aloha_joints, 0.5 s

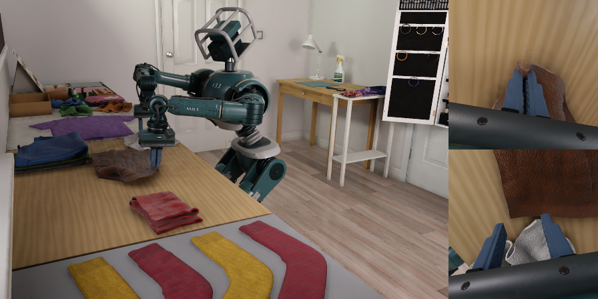R joints 104 6 -93 87 102 -89 0, 428 48 887, 3 -1 -100, 98 -17 3, 46. L joints 100 62 -94 87 92 -90 -69, 510 385 868, 10 1 -99, 99 -8 10, 4. Torso joints 245. Base. Camera 899 1634 1337, -44 -85 -30, -89 46 1
[1.743, 1.085, -1.638, 1.527, 1.598, -1.572, -1.212, 0.04, 1.816, 0.109, -1.627, 1.517, 1.784, -1.557, 0.002, 0.42, 0.245, 0.000, 0.000, 0.000]

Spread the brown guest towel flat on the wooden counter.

[1.743, 1.085, -1.638, 1.527, 1.598, -1.572, -1.210, 0.00, 1.797, 0.082, -1.639, 1.517, 1.767, -1.537, 0.050, 0.42, 0.245, 0.000, 0.000, 0.000]
